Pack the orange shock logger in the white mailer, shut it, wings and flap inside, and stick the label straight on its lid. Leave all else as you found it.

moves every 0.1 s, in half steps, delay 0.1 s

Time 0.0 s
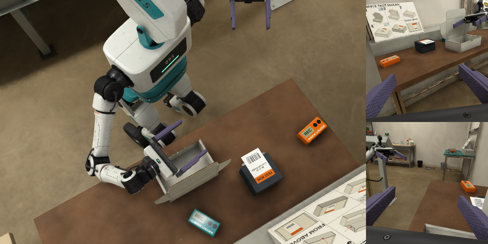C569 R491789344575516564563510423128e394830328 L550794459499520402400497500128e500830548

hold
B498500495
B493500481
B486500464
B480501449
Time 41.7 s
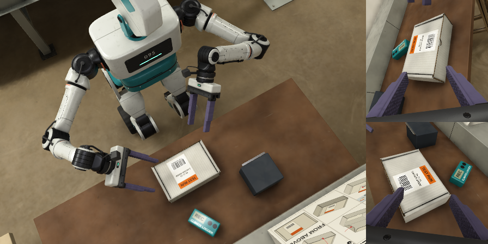C569 R451796310574567492490500401114e356802346 L498797356483561423432550554099e557801445

R427476505500508500513 L553450515513494525529
R442482505502506501500 L545460513511494520500
R459488504502504501500 L530472508508496515500
R479494500 L517486504503498508500
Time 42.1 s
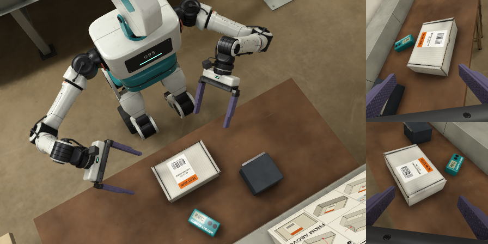C569 R438791311573567488485500401127e347800350 L507788359475564427424534555128e559798449

R493498499 L507494501
L501500498
hold
hold
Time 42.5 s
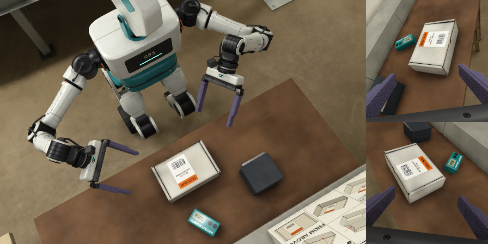C569 R438791311573567488484500401127e346800351 L508787359475564427423533555128e560798449

hold
hold
hold
hold
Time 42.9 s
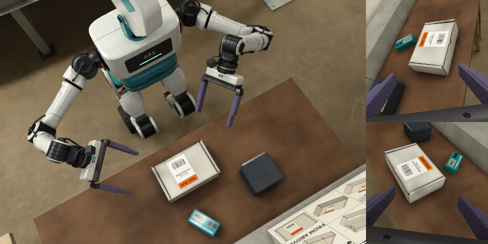C569 R438791311573567488485500401127e346800351 L508787359475564427423533555128e560798449

hold
hold
hold
hold
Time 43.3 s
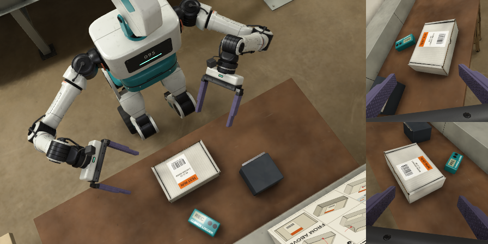C569 R438791311573567488485500401127e346800351 L508787359475564427423533555128e560798449

done
